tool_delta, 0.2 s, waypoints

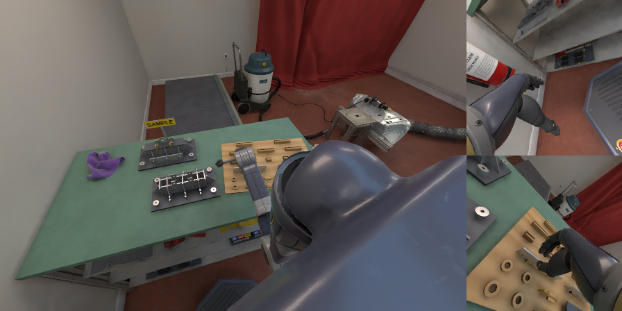R 42 656 532, 15 98 10, -15 -8 99, 15, tips 15 32 125, 23 62 125, 6 62 126, -10 40 66, -21 39 59. L -235 989 -227, 0 100 0, 70 0 -71, 96, tips 15 12 123, 21 -106 124, 4 -106 125, -13 -107 122, -28 -104 102. Base. Head -45 48. Camera 1605, 0 74 67, 100 0 0

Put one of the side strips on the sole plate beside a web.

R460504515500504502500t500500500i500500500m500500500r500500499l500500500 L500500500 B500500500
